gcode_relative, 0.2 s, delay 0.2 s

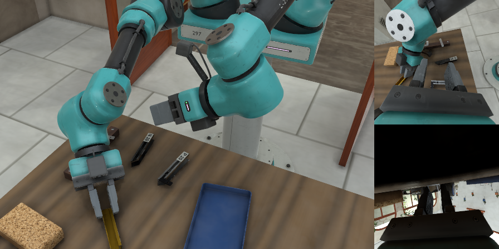R 965 -26 23, 60 56 -57, -68 73 0, 20. L 805 27 156, -1 -85 -53, -91 23 -35, 40. Camera 1355 298 625, -72 -30 -63, -38 92 0

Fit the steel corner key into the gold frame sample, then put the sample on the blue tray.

T1 G91 G1 X-2.4 Y-2.1 Z9.9 A0.0 B0.0 C0.0 S0.0
